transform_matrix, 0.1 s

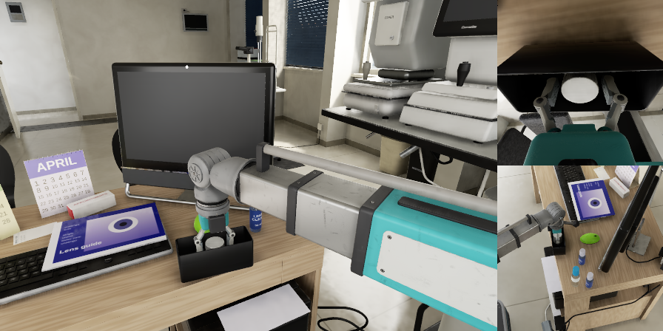R 644 260 50, 0 1 -100, -11 -99 -1, 55. Camera 134 418 465, 84 -40 -38, -43 -90 -1
matrix: 0.994 -0.114 0.003 0.644 -0.114 -0.994 0.006 0.260 0.002 -0.007 -1.000 0.050; gripper: 0.055

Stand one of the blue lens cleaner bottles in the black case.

matrix: 0.993 -0.116 0.003 0.644 -0.116 -0.993 0.007 0.260 0.002 -0.007 -1.000 0.058
